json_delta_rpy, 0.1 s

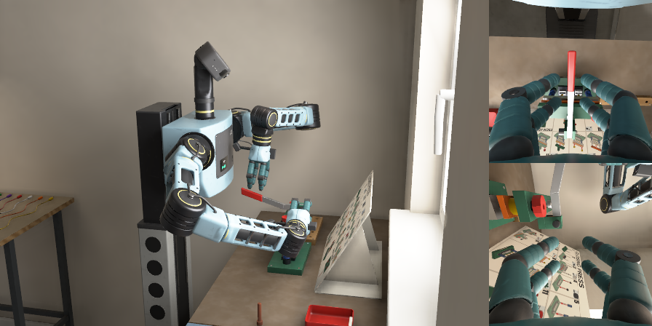R 393 -122 997, -1 100 1, 0 -1 100, 29, tips 19 -22 131, 19 23 131, -19 23 131, -19 -23 131. L 224 -3 1039, -12 0 -99, -2 100 0, 25, tips 18 21 130, 19 -21 131, -19 -21 131, -19 21 131. Base. Camera 633 -1688 1581, -25 93 -26, 97 25 -2

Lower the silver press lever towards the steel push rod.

{"right": {"grip": 0.24}, "left": {"position": {"x": 0.5, "y": 0.0, "z": 10.7}}}
